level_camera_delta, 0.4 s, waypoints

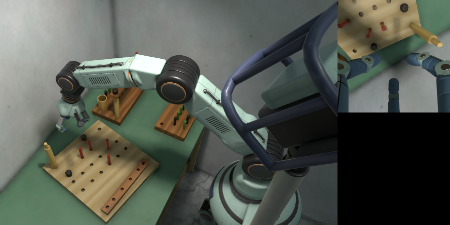R -295 957 683, -19 98 0, -98 -19 0, 46, tips 0 -31 146, 27 16 146, -27 15 146. Camera 1207, 6 78 62, 100 -7 0

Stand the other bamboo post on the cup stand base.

R425523444500500501500i500500500m500500500
